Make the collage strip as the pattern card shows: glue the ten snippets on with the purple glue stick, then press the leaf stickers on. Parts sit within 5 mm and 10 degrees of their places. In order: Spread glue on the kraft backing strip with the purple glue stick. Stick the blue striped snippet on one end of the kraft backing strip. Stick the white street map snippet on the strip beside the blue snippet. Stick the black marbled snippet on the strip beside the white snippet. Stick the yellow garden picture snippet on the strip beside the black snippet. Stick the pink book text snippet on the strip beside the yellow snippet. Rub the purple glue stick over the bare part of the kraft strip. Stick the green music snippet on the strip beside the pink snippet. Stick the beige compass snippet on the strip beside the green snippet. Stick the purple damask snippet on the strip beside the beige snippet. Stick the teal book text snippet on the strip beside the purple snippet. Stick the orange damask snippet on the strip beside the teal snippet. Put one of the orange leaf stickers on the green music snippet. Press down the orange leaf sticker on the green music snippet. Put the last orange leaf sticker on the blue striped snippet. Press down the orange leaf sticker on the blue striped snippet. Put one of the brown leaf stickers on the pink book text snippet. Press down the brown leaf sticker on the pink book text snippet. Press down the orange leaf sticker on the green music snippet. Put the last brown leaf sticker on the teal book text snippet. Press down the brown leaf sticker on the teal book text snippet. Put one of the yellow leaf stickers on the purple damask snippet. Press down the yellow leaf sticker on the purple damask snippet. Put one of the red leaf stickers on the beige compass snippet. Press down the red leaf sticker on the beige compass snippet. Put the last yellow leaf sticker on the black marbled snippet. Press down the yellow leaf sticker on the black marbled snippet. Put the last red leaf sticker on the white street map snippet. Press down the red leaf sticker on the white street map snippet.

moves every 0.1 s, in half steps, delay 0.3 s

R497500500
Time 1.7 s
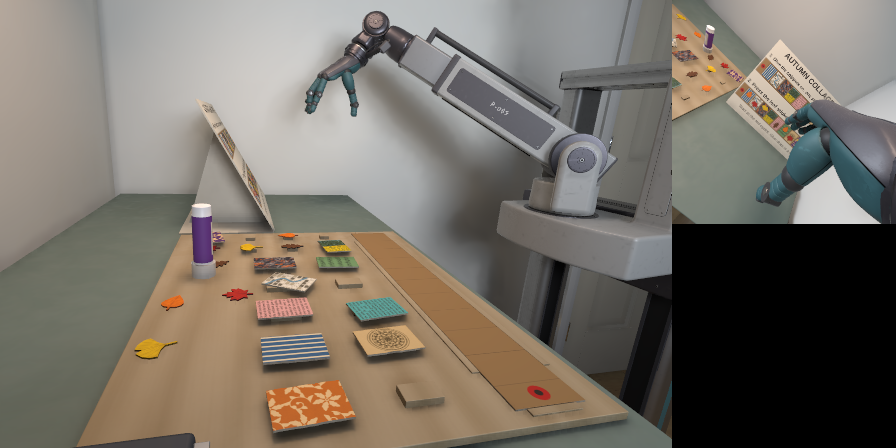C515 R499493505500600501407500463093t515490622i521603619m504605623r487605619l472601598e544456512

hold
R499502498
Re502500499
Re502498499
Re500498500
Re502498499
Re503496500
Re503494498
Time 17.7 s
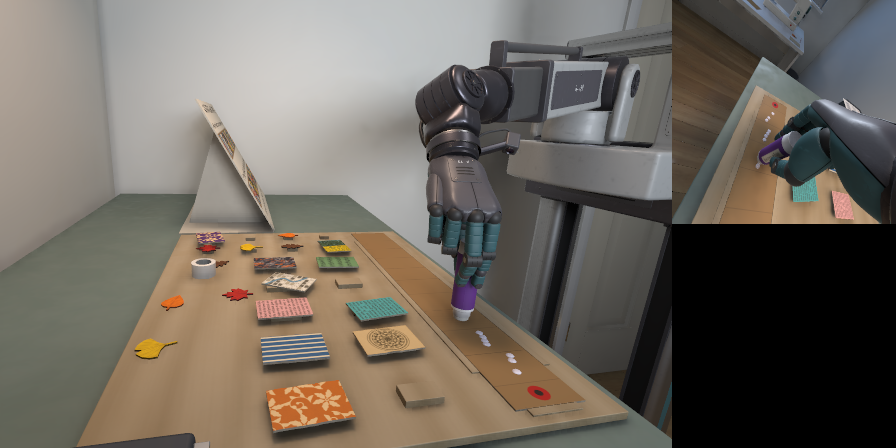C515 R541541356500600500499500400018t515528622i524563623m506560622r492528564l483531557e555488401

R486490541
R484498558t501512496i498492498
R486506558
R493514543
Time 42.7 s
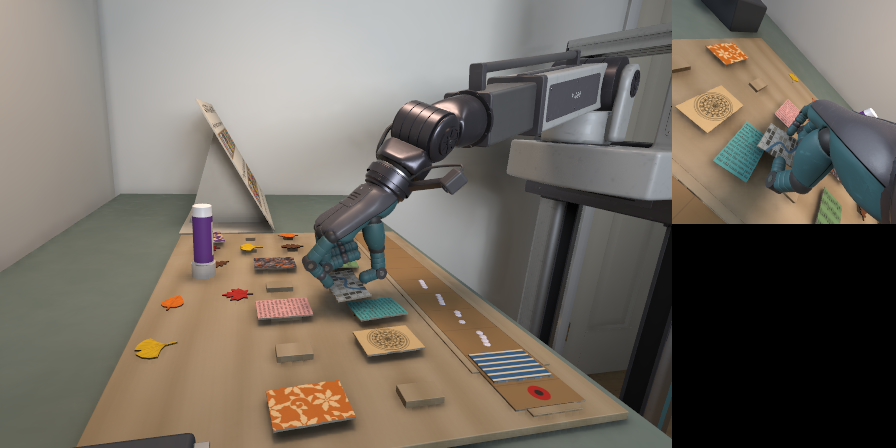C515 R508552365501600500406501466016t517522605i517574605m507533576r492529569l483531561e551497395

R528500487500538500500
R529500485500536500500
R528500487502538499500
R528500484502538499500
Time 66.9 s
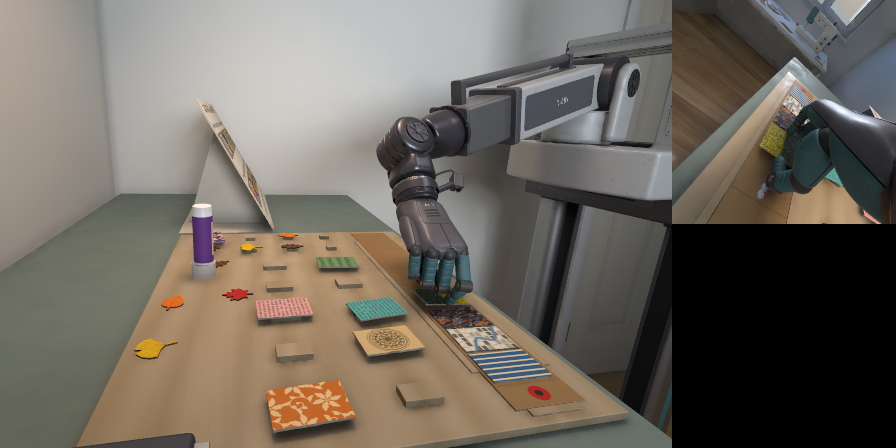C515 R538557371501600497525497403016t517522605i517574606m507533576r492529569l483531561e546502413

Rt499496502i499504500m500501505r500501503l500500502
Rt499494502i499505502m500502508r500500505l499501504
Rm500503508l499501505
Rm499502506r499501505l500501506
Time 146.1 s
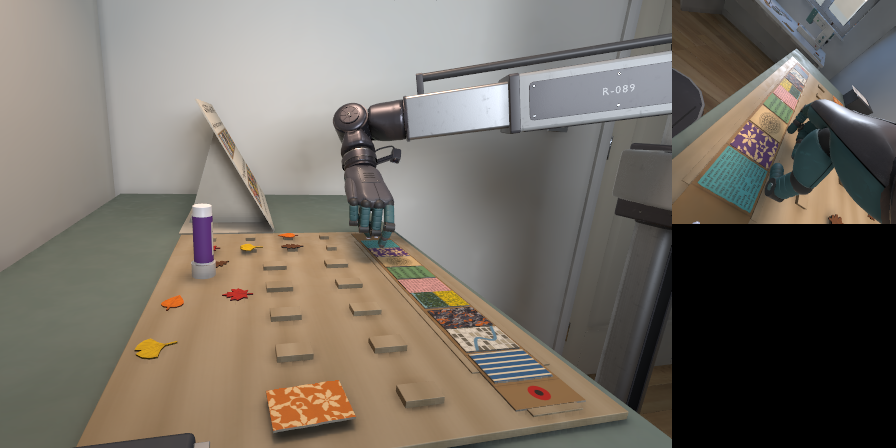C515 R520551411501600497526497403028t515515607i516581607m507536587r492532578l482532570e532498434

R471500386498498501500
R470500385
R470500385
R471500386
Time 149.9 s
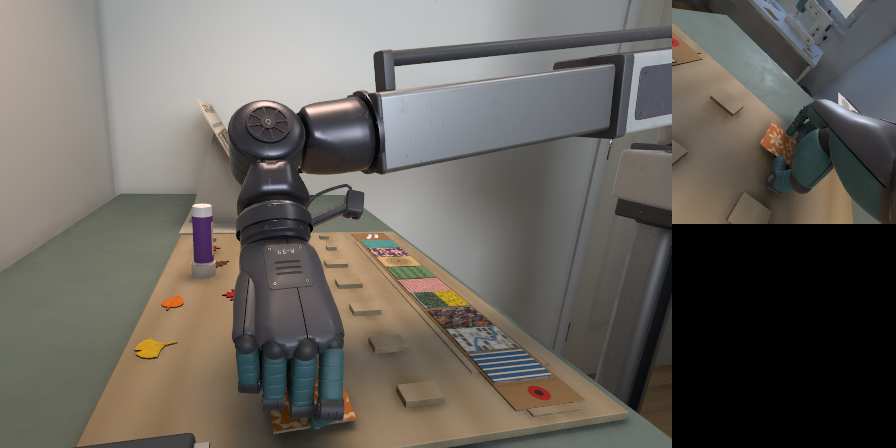C515 R497556316501600498532498405017t517522605i517574605m507535584r492531576l482531567e507503351

R500486507
R503472518t500504499m500500497r500499496l501500498
R508474544
R513486570
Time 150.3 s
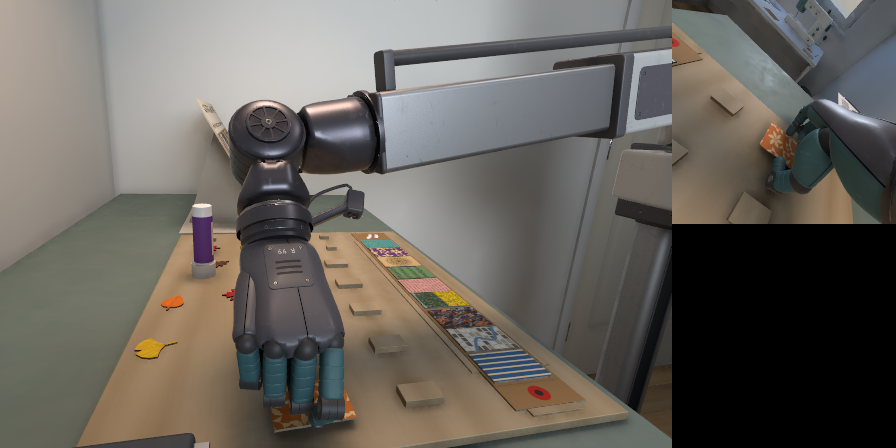C515 R497555316501600498532498405016t517522605i517573605m507533579r492530572l483530563e507502352

R517496595500502500500m500500498r500500497
R520498605
R522500611500502500500
R520500613
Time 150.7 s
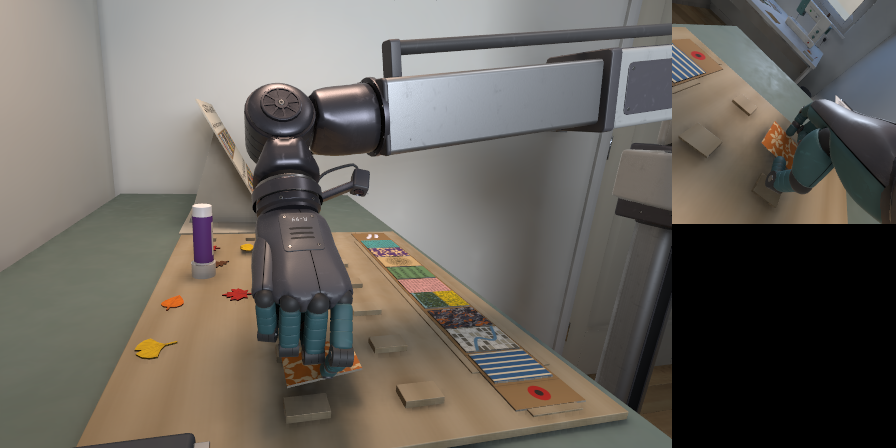C515 R499552329500600498531498405015t517522605i517573605m507533577r492529570l483530562e511499363

R520500613500502497500
R521500614500502497500
R521500614
R520500613
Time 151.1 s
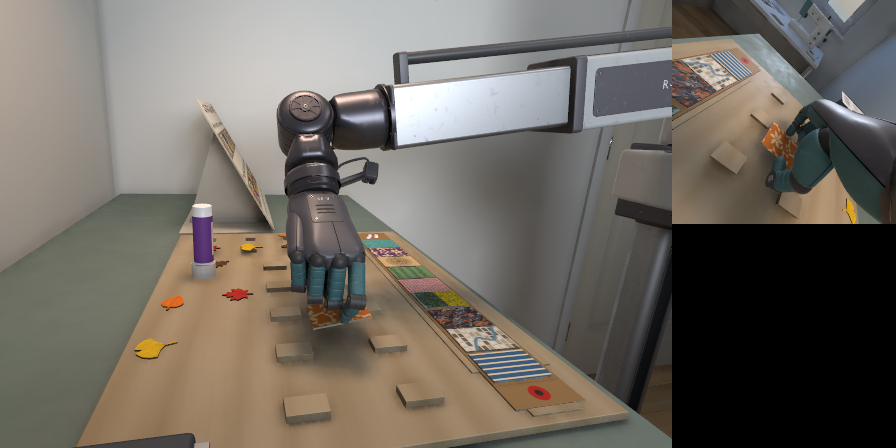C515 R504552353500600498530498404015t517522605i517573605m507533576r492529569l483530561e516499384

R520500613502502499500
R520500613
R520500613500502500500
R520500613
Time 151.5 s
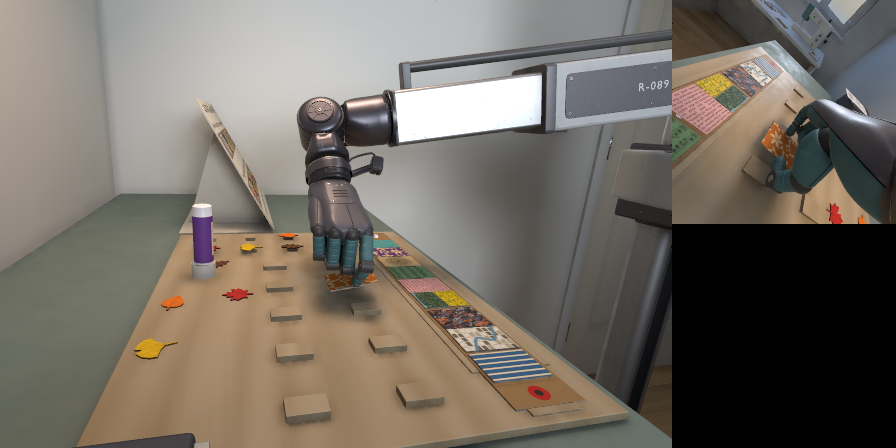C515 R508552376501600497528497404015t517522605i517573605m507533576r492529569l483530561e521498404

R521500614502502499500
R520500613
R520500613502502499500
R520502613
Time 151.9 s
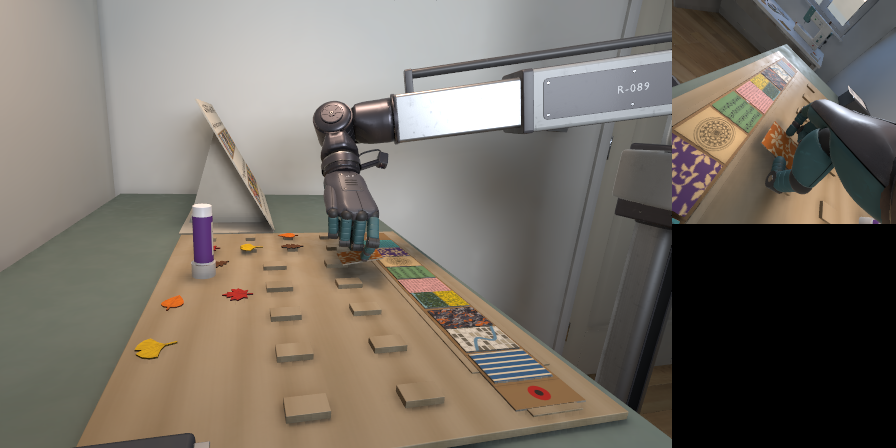C515 R512551397500600497527497404015t517522605i517573605m507533576r492529569l483530561e525498420

R521502610502502499500
R519500604
R516500594
R512502579502500499500
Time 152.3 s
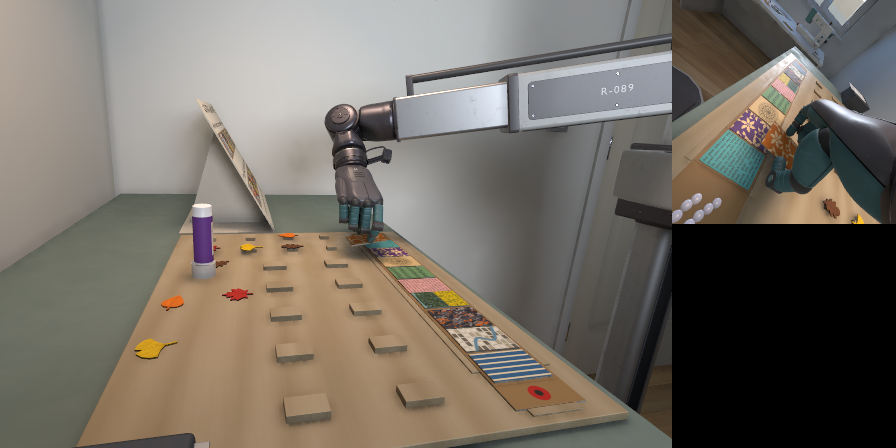C515 R517552423500600497525497403015t517522605i517573605m507533576r492529569l483530561e530499444

R508508557
R506514538
R502512519
R499504506
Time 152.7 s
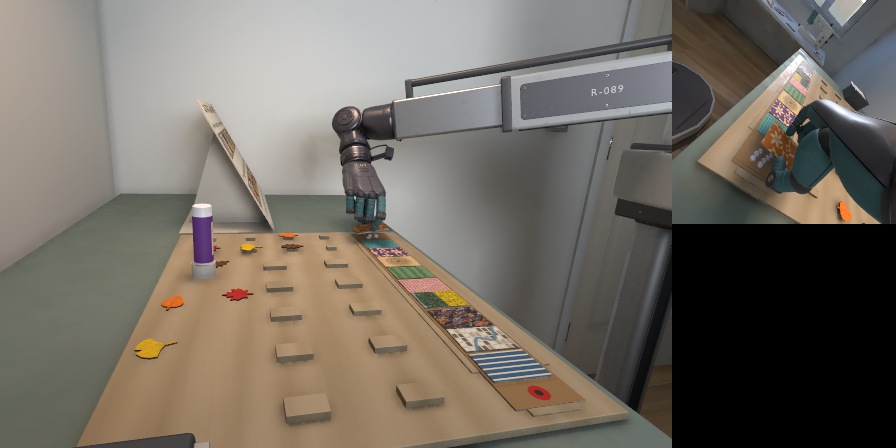C515 R520552438501600497525497403015t517522605i517573605m507533576r492529569l483530561e532499456

hold
hold
hold
R499500498500502500500
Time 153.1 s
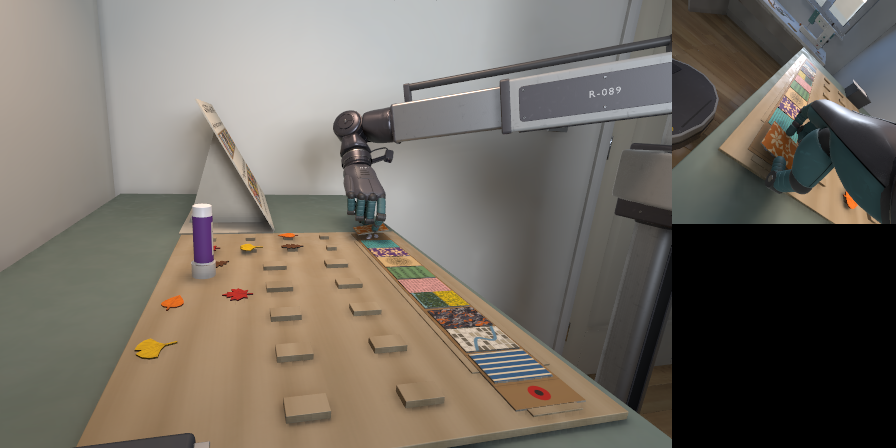C515 R520553442501600497525497403015t517522605i517573605m507533576r492529569l483530561e532500461

R499502498500500500500
R500510497500496500500
R504516495500492500500
R502516496
R500512497
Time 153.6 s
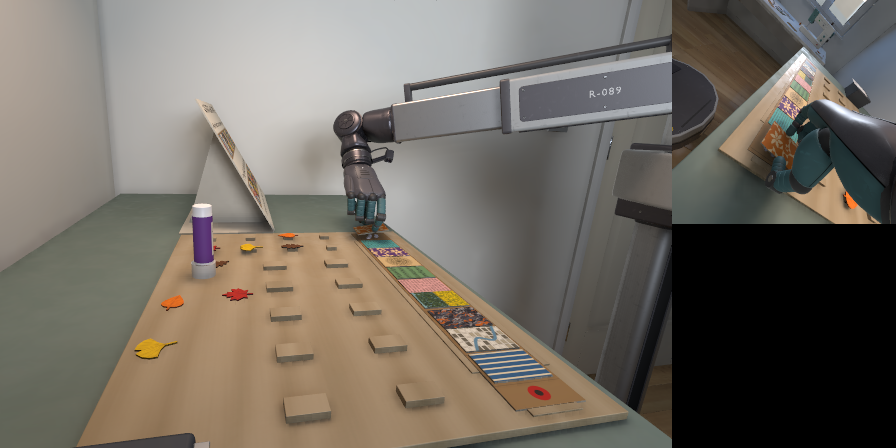C515 R521554442501600497526497403015t517522605i517573605m507533576r492529569l483530561e532501460

hold
R500502500
hold
hold
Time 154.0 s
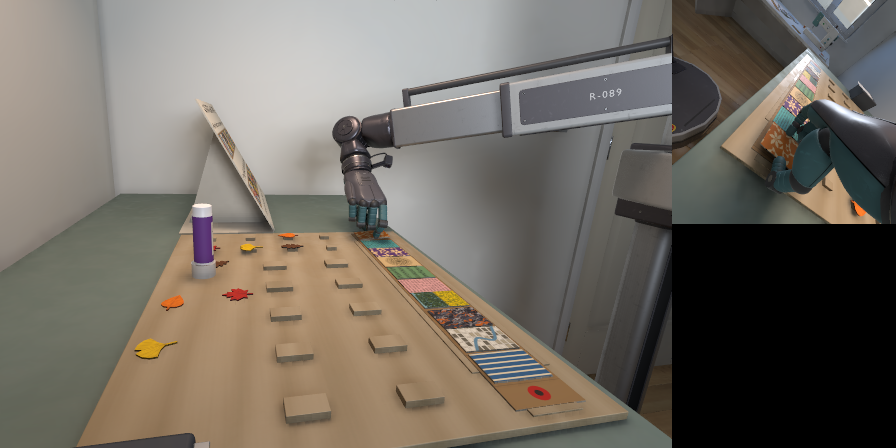C515 R521557441501600497528497404015t517522605i517573605m507533576r492529569l483530561e532503460

hold
hold
R499502498
R498502497
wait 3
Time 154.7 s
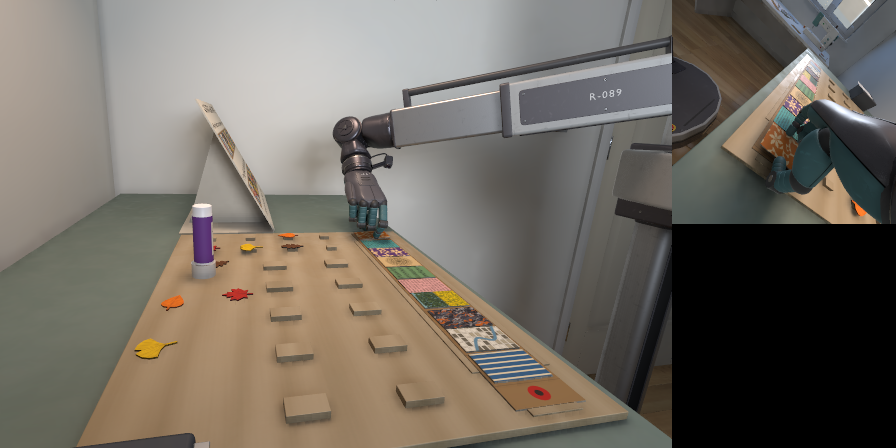C515 R521557441501600497528497404016t517522605i517573605m507533576r492529569l483530561e532503460

Rt500502500i500498500r500500499
Rt499500500i500501500r500500501l499500500
Rt500499500r499500500l499500500
Ri500501500r500500499l501500500
Rt500498501i500501500r500500499l501500500
Rt500496502i500504500m500501505r500501503l500501502
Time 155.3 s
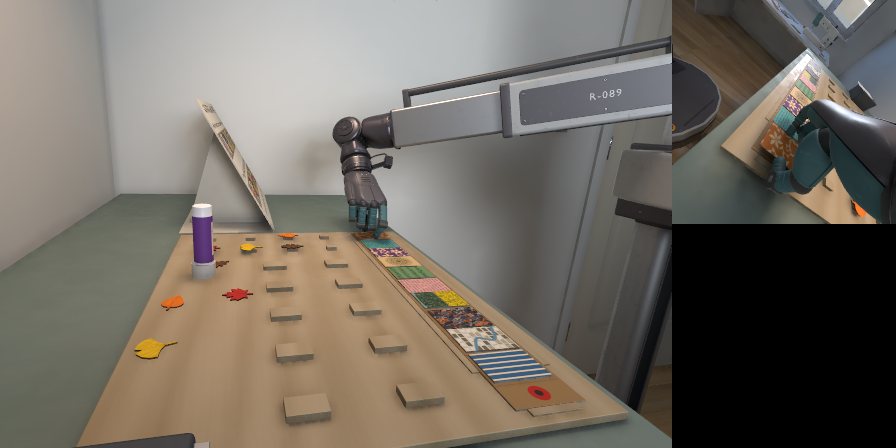C515 R521557441501600497528497404016t516522605i517574605m507533576r492529569l482530561e532503460

Rt500495502i499506501m500502508l500501505
Rm500503508
Rt500497501m500502506r499501503
Rr499501503l500501502
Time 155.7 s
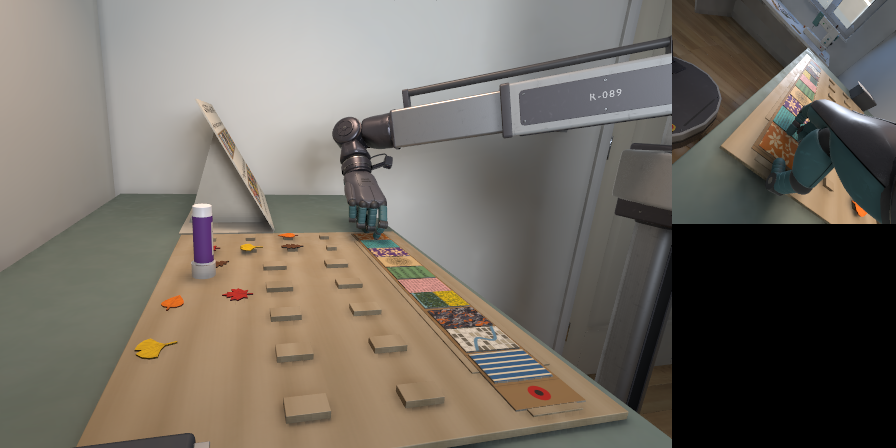C515 R521557441501600497528497404020t516519606i517576605m507533578r492530571l482531562e532503460

R500496500t500497500m500501502r500501503l500501502
R500482500r500501502l500501502
R499478498t500499500r500500502l500501502
Rr500500502l500500504
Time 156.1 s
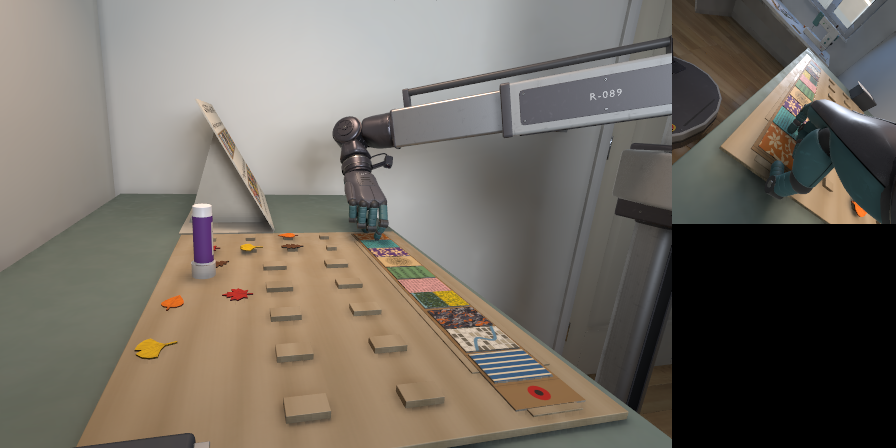C515 R521557441501600497528497404026t516517607i516580606m507536586r491531575l482532566e532503459

Rt500501500l500500502
Rl500500502
hold
R492494499t500503499i500496499
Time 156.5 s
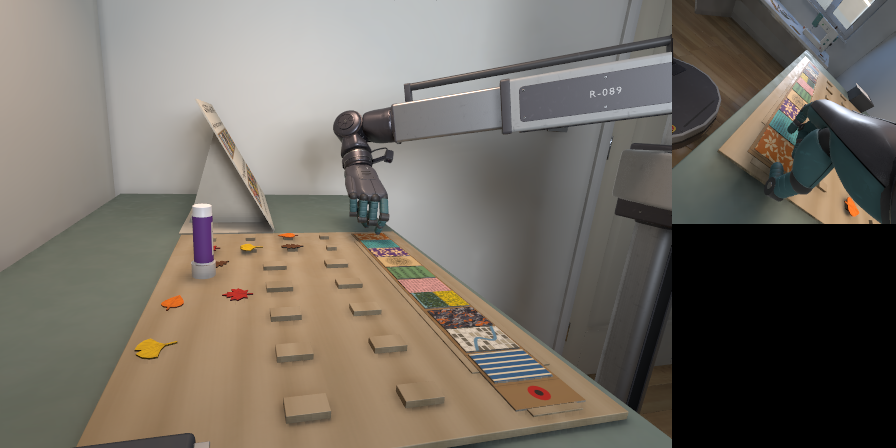C515 R521554441501600497528497404028t516515607i516580606m507536586r491531578l482532569e532500459

R482488496t500505498i500495499
R463486491
R441492485500502500500t501504498i501496500
R418496482t500502499i500497499
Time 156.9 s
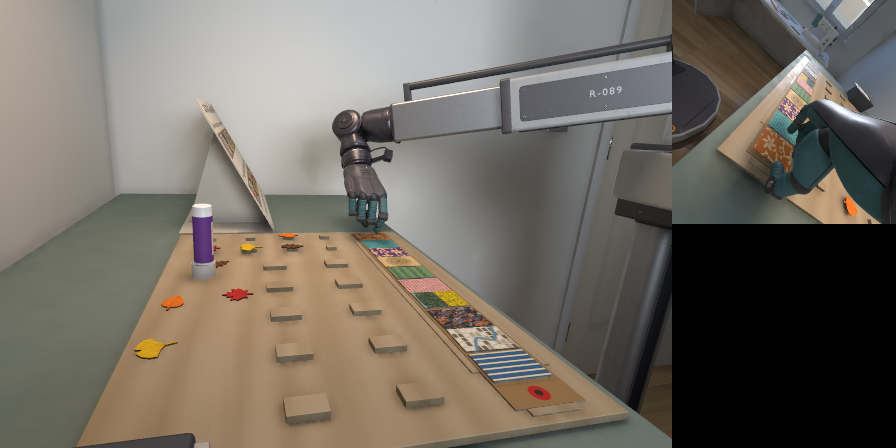C515 R520553441501600497528497404025t516517607i516578606m507536586r491532578l482532570e532500459

R403500478500504500500t501510497i502489496m500499497r500499497l501500498
R397500477500504500500t500502499i500498500m500500501r500500499l500500501
R396502476500504500500t501507498i501494498m500499499r500499498l501500500
R406502478498504501500t500497501i499504502m499501502r500500501l500500502
